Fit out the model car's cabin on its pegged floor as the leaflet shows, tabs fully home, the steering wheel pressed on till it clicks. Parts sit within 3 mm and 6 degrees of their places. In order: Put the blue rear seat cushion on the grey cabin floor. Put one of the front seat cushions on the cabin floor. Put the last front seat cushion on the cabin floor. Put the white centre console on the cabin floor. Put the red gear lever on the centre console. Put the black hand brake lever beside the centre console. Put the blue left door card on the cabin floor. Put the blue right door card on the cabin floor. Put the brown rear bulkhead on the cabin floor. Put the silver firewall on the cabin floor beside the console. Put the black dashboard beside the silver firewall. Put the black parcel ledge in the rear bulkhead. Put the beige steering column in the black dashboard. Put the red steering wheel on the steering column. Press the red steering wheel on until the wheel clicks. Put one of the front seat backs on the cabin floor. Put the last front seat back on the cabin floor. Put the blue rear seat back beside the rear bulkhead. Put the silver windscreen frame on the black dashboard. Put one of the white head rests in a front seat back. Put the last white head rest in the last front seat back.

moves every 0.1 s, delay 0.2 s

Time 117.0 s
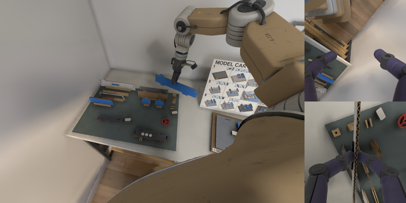C552 R538619380496600493448492415000t500492646i500508647e563532346 L420537230500600500412500452060t500539646i500462646e410477171 E469552

B450477434
B456480442
B462483451
B472487463
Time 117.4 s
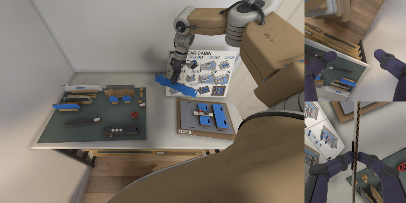C552 R537619380496600493448492415000t500492646i500508647e563532346 L419538230500600500412500452060t500539646i500462646e410477172 E469552

B481490474
B489494486
hold
hold
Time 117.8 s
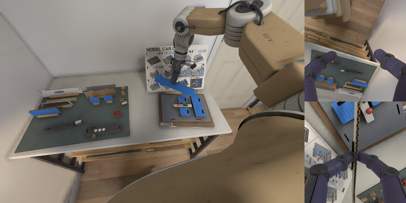C552 R537619381496600493448492415000t500492646i500508647e567532344 L419538230500600500412500452060t500539646i500462646e411477174 E469552

hold
hold
hold
hold
